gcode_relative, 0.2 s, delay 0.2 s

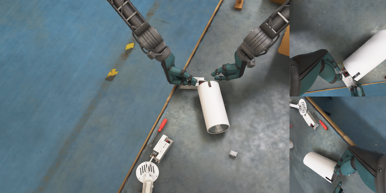R 504 242 68, -1 100 -10, 33 -9 -94, 0, tips 15 39 125, 17 51 125, 6 45 64, -10 42 57. L 441 312 61, 39 -80 -46, 19 -42 89, 4, tips 15 -33 124, 16 -60 125, 7 -44 74, -10 -40 66. Base. Camera 1242 498 1352, -42 -27 -87, -42 90 -8

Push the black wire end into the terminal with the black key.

T1 G91 G1 X-6.0 Y1.9 Z0.3 A0.8 B4.4 C-4.5 S0.0
T2 G91 G1 X0.0 Y-2.9 Z3.3 A-1.7 B-1.5 C2.4 S3.5
